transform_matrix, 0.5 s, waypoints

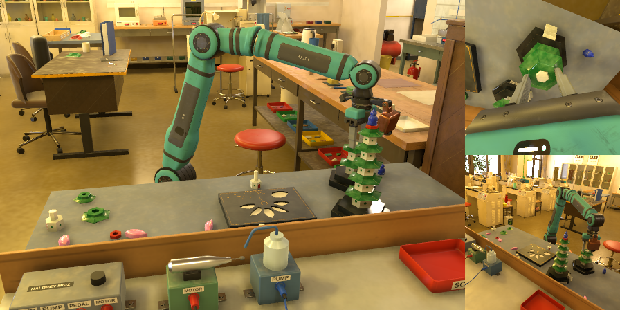R 386 642 150, 0 -1 -100, -63 78 -1, 48. Camera 1660 185 619, -93 3 -37, 4 100 0
matrix: -0.779 -0.628 0.004 0.386 -0.628 0.779 -0.006 0.642 0.001 -0.007 -1.000 0.150; gripper: 0.048

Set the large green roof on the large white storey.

matrix: -0.779 -0.628 -0.002 0.386 -0.628 0.779 0.000 0.641 0.002 0.001 -1.000 0.146; gripper: 0.061
